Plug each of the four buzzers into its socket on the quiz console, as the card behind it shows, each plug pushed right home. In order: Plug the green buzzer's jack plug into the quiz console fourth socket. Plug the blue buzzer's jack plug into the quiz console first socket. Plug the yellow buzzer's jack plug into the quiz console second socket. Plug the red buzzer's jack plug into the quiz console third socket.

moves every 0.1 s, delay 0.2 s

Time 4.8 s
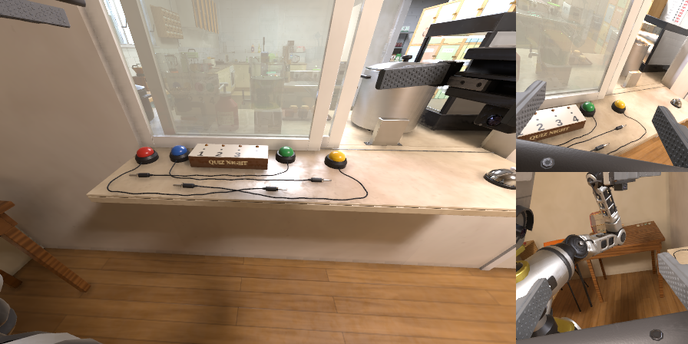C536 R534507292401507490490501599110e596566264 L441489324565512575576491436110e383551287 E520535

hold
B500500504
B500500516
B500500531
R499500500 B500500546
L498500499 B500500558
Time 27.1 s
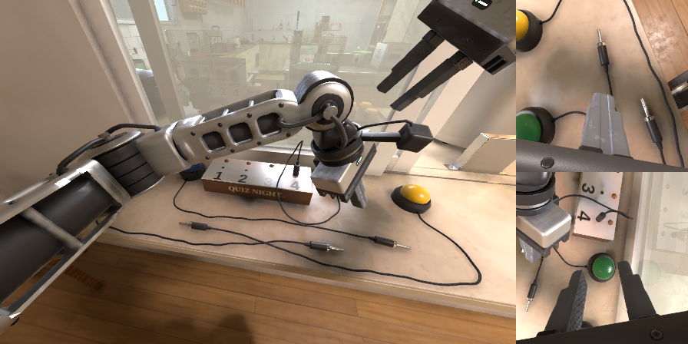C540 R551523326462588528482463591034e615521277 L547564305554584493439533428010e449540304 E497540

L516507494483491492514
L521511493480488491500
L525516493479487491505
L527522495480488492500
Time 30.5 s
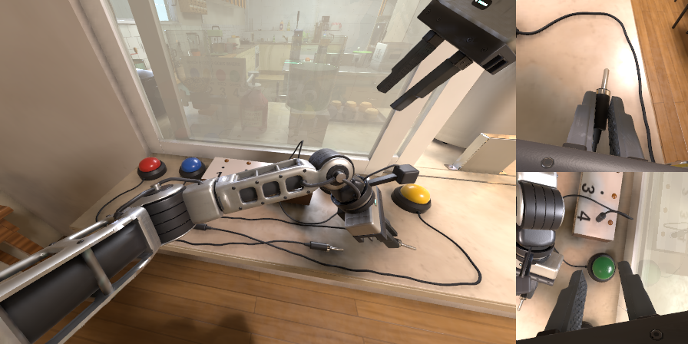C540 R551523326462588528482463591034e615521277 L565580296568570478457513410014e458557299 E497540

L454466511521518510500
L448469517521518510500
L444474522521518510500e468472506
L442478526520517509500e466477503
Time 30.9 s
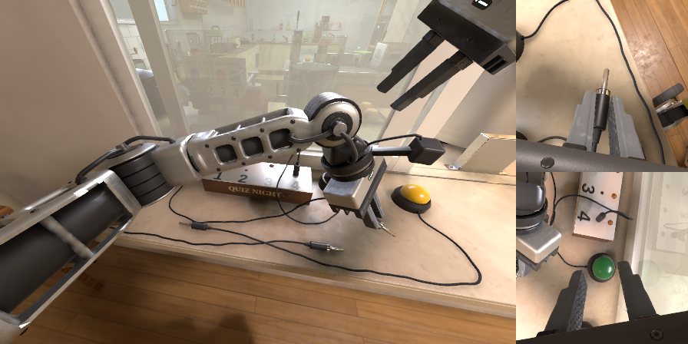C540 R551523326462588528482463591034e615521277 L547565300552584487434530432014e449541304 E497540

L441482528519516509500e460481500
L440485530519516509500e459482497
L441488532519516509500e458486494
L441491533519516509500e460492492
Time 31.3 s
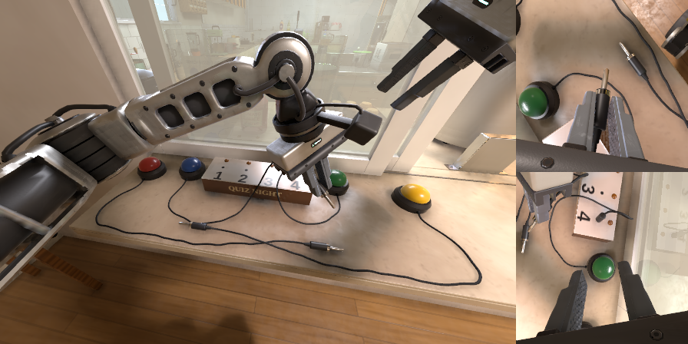C540 R551523326462588528482463591034e615521277 L522557312540592502416537460014e433532304 E497540

L442494535519516509500e459494489
L442497535520516509500
L444501536521517510500
L448503536521518510500
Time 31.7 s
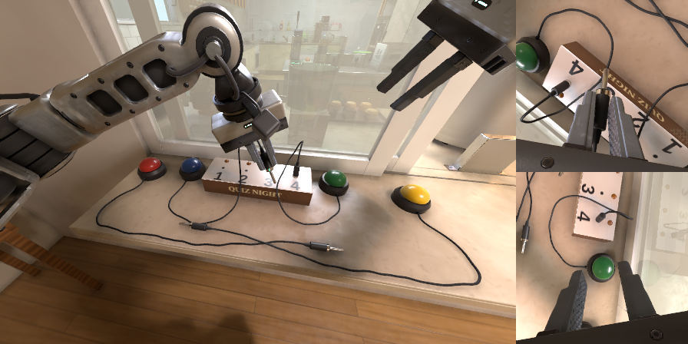C540 R551523326462588528482463591034e615522277 L497554326531593521406533492014e415529299 E497540

L454507534521518510500
L461511531522518510500
L471515528521517510500
L480518525518515508500
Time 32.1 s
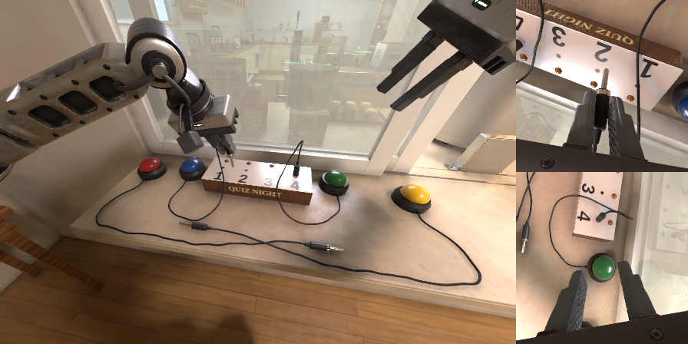C540 R551523326462588528482463591034e615522277 L477557340526587543405516526014e399532291 E497540

L489517519513510506500
L495513513508506503500
L499507506
hold
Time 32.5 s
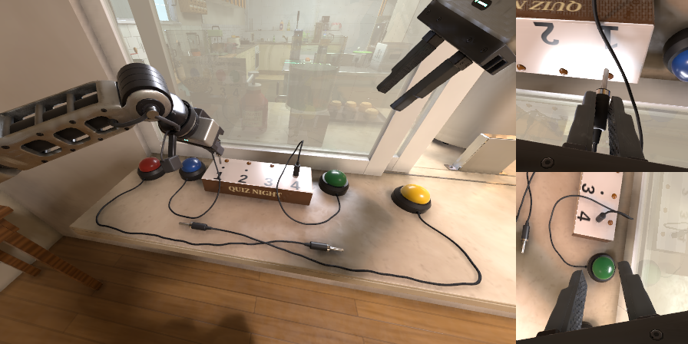C540 R551523326462588528482463591034e615521277 L471564349527579555410501543014e394537286 E497540

hold
hold
L502504501501500501500
L504508502
L503511501
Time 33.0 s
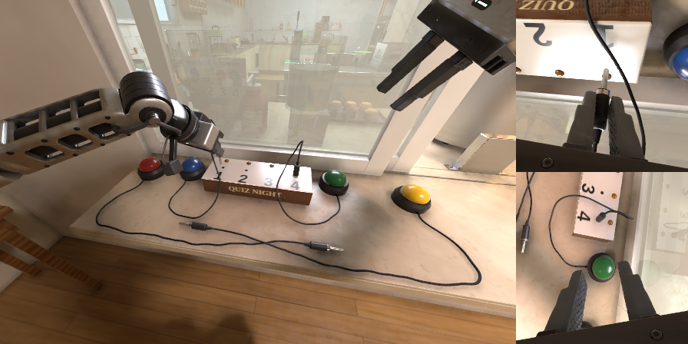C540 R551523326462588528482463591034e615521277 L471565350527578556410500543014e394538286 E497540

L501511500
L500513500
L500516500
L500518500
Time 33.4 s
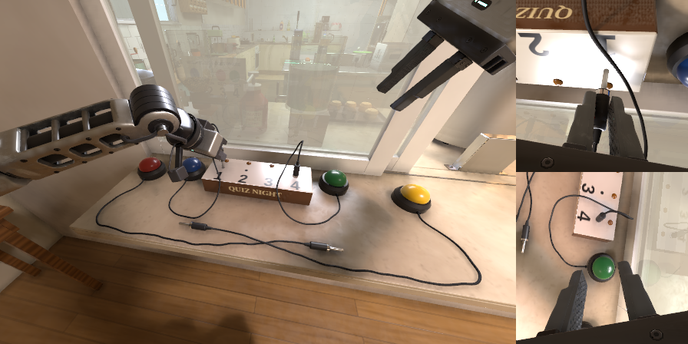C540 R551523326462588528482463591034e615521277 L472570350526578557410499543014e394540287 E497540

L500519500
L500518500
L499520500
L499517500
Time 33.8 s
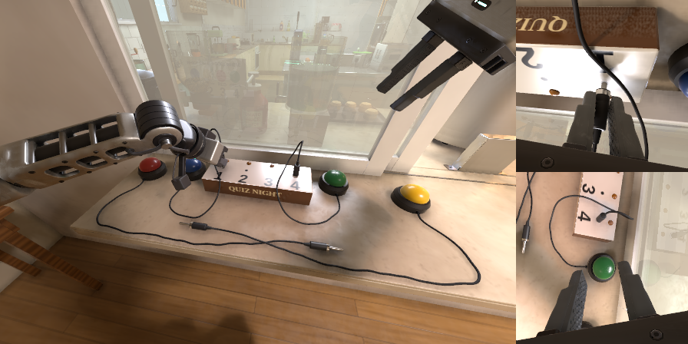C540 R551523326462588528482463591034e615522277 L472575350527577558410499543014e394543286 E497540

L500510499
L500504500
L500498500
L500496500
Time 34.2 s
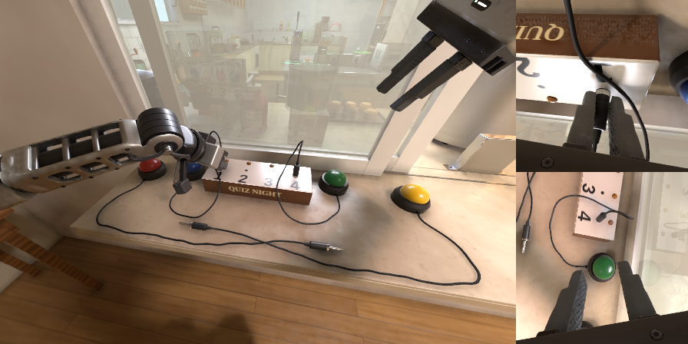C540 R551523326462588528482463591034e615522277 L472576350527577558410499543014e394543286 E497540

hold
hold
L500500499
hold
hold
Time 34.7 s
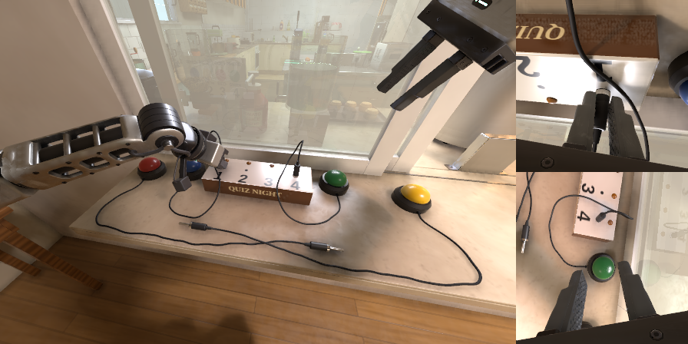C541 R551523326462588528482463591034e615521277 L472576350526579556410500543014e394542286 E497540

hold
L500500500499500500520
hold
L500500500500500500500
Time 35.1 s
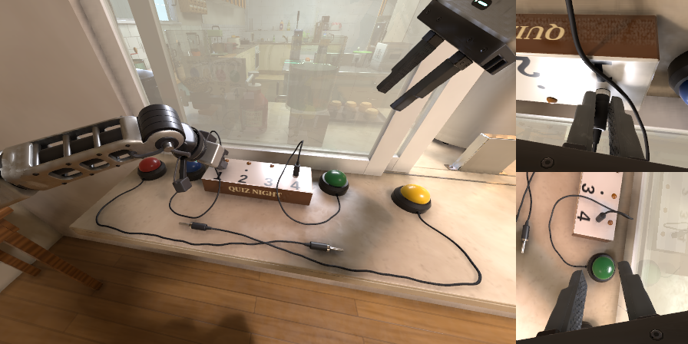C540 R551523326462588528482463591034e615521277 L472576350526578556410500543016e394542286 E497540

hold
R497502500 L499497498
R490507500 L497490495
R479514500501500502503 L493481492499498499500
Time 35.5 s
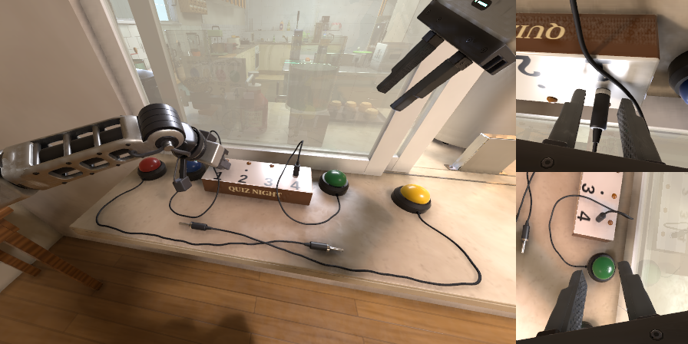C540 R551523326462588528482463591034e615522277 L472575350526578556410500543034e394542286 E497540

R464523500503501504500 L487474486496495498500
R453530499504502505500 L482470481492491496500
R446532496503502506500 L477471479488486494500
R443532493502502508500 L474474478486483492500
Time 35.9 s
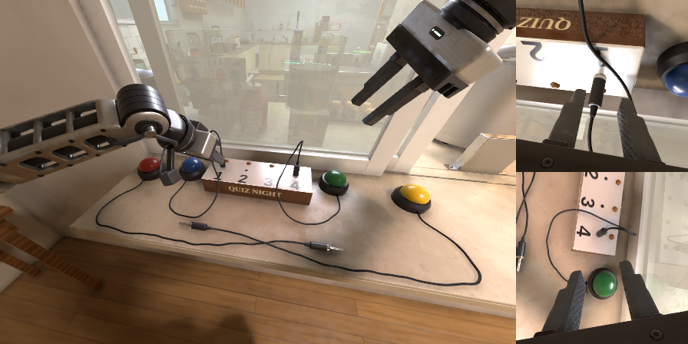C540 R537532326458585531485459590037e613524280 L467565344525581554407505536034e390537283 E497540

R442532491501502509500 L471478478484481491500
R443531489499502509503e479509523 L471483480483481490500
R443531488497503509500 L472487482484482491500
R443532487495503509500 L476490485486484493500
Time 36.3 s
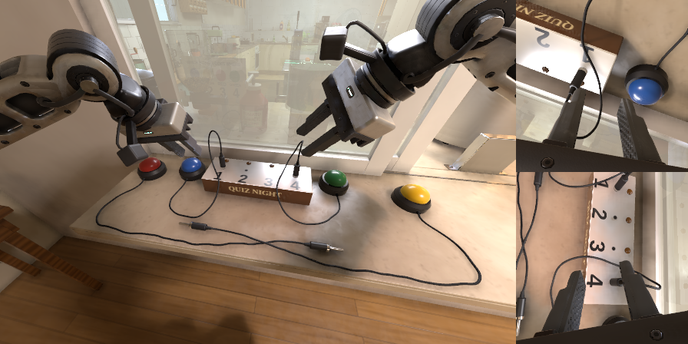C540 R513546323450580534493457590040e606529289 L456555335523588541403522508034e385532277 E497540

R443532486493503509500 L484493490490489495500
R444533485490504510500 L491497494494493497500
R445535484487505511500 L496499497
R448536484484505511503
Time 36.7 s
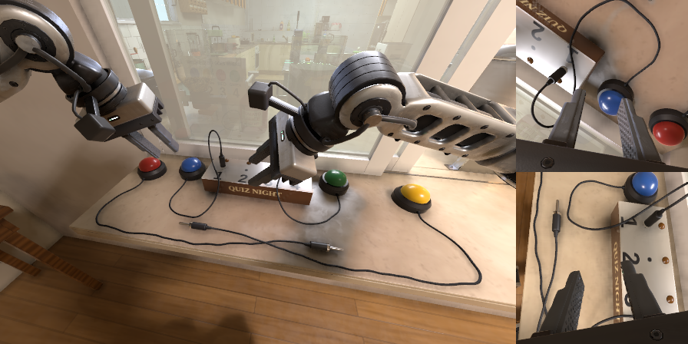C540 R489559316441576528502467594040e591536301 L448552330525592532405530487034e382531273 E497540

R453537486482506511500
R462534488483506510500
R474526492487505507500
R486517496492503504500
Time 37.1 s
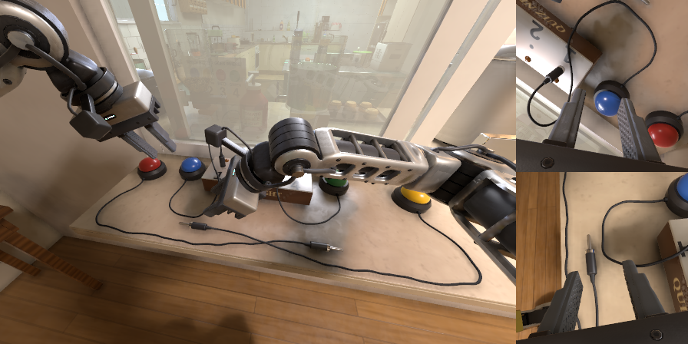C540 R469574310432571515513492599043e577550305 L448552330524592531405530486034e382531273 E497540

R494507499496501502500
R499502500
R500500500
hold
